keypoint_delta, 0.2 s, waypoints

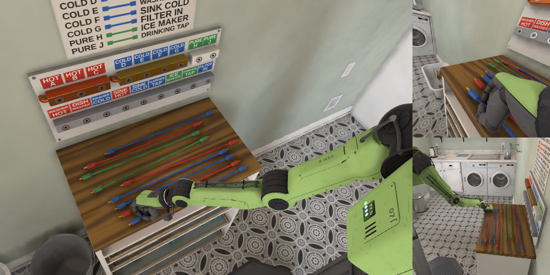R -82 1048 413, -16 95 -27, -87 -1 49, 0, tips 17 38 106, 18 59 108, 6 44 74, -10 40 66. Base. Camera 1904, 10 80 59, 99 -13 0

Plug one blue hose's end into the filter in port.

R500501500505501498497501502t504521485i505479485m500500498r500500498 B500500500
